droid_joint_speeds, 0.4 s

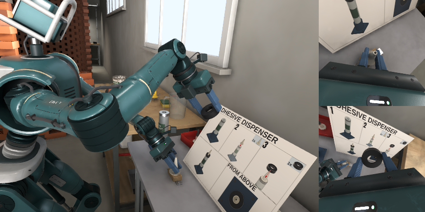R joints 103 57 -79 104 -109 86 -170, 556 -289 328, 61 -7 -79, 44 -79 42, 56. L joints 54 -4 -74 77 -155 60 37, 511 -189 42, 52 -47 -71, -66 -75 0, 19. Torso joints 331. Base. Camera 235 -826 543, 27 90 -33, 96 -27 5

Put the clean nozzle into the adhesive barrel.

[0.00, 0.00, 0.00, 0.00, 0.00, 0.00, 0.00, 0.59, 0.21, 0.04, 0.17, 0.33, 0.10, 0.48, 0.12, 0.90, 0.000, 0.000, 0.000, 0.000]
